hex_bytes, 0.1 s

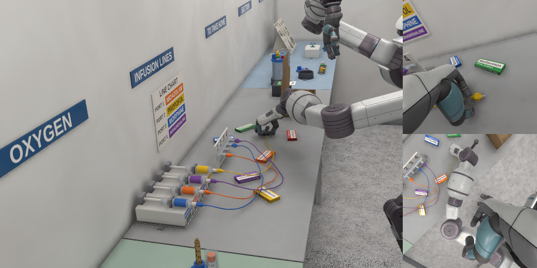R 506 419 1807, -3 50 -87, 14 86 49, 16, tips 24 33 133, 26 83 135, 9 55 93. L 266 909 2145, 0 97 23, 100 -1 6, 0, tips 24 -47 133, 28 -66 135, 8 -54 86. Base. Camera 907, -3 38 93, 100 7 0

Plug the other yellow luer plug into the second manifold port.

800800800800800800DE180080080080080080080080080080A8027DF800800800FFF800800800800800800800800800800800800
